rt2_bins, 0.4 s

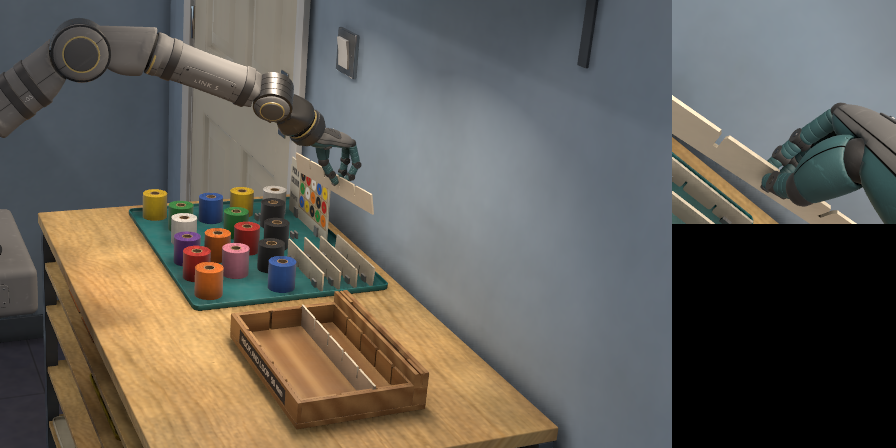R 701 -48 192, 21 11 -97, 98 0 21, 0, tips 13 33 104, 18 45 105, 3 47 105. Base. Camera -74 -1741 803, 39 85 -35, 92 -39 7

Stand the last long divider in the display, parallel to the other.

0 92 62 111 128 134 128 255 128 128 128 128 128 128 128 128 128 128 128 128
